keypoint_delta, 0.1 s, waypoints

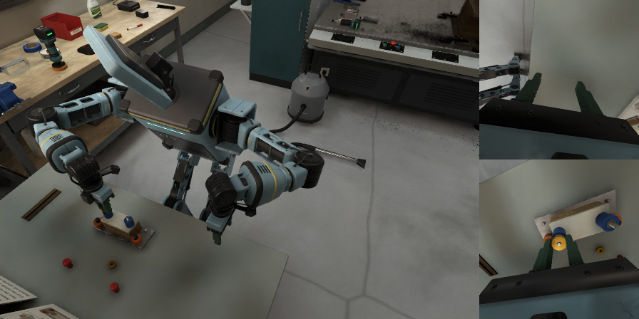R -464 874 629, 1 100 1, 87 0 -49, 25. L -40 826 507, 0 100 0, -40 0 -92, 65. Base. Camera 994, 1 71 71, 100 -1 0

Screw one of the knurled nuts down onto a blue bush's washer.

R501500500535500497464500502 L500500500 B500500500
